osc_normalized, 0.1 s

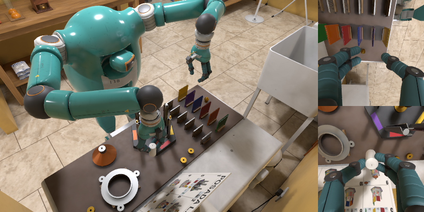R 546 -138 162, 0 1 -100, 1 100 1, 15, tips 0 -17 145, 12 15 146, -12 16 146. L 412 228 202, -1 1 -100, -100 1 1, 40, tips 0 29 145, 12 -28 147, -12 -28 147. Base. Camera 847 -362 777, -51 44 -74, 65 76 0

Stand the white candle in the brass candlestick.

[-0.080, 0.061, 0.117, 0.000, 0.000, 0.000, 1.00, 0.000, 0.000, 0.000, 0.000, 0.000, 0.000, 0.000, 0.000, 0.000, 0.000, 0.000, 0.000, 0.000, 0.000, 0.000, 0.37, 0.000, 0.000, 0.000, 0.000, 0.000, 0.000, 0.000, 0.000, 0.000, 0.000, 0.000, 0.000]
